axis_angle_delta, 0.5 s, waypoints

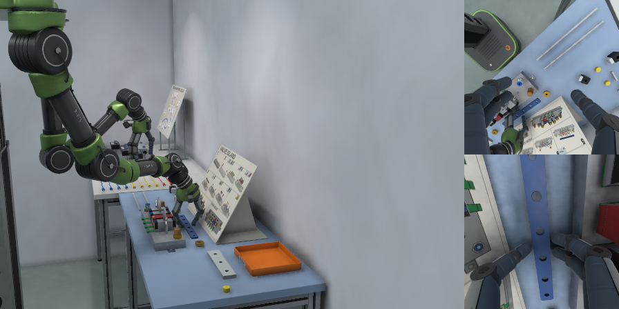R 529 114 818, -3 0 -100, -100 0 3, 29, tips 0 -23 145, 12 23 146, -12 22 146. L 401 360 1041, 0 0 -100, 71 71 0, 85, tips 0 52 145, 12 -51 147, -12 -51 147. Base. Camera 172 -1632 1453, 29 94 -21, 96 -29 0

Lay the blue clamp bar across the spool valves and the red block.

right rotation: 0.13 0.09 -0.99 0.8; gripper: 1.4; thumb: 0.0 1.0 -0.2; index: 0.0 -0.9 -0.1; middle: 0.0 -0.9 -0.2
left position: 0.0 0.0 0.0; gripper: 8.6; thumb: 0.0 0.1 0.0; index: 0.0 0.0 0.0; middle: 0.0 0.0 0.0
base: 0.0 0.0 0.0
